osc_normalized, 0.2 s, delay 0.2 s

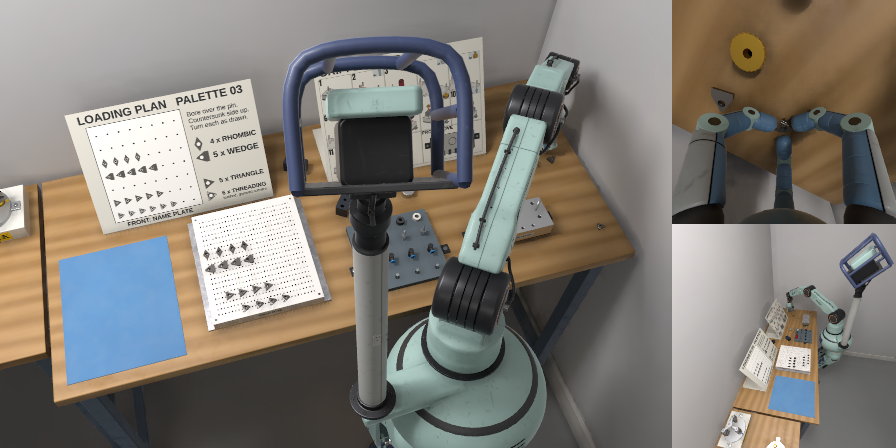R 466 -451 1, 0 0 -100, 99 16 0, 20, tips 0 -18 133, 16 9 133, -15 9 132. Base. Camera -523 415 1409, 53 -17 -83, -31 -95 -1

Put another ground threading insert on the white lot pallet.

[-0.003, 0.001, -0.007, 0.000, 0.000, 0.000, 0.88, 0.000, 0.008, 0.000, -0.013, -0.002, -0.004, 0.006, -0.003, 0.000, 0.000, 0.000, 0.000]
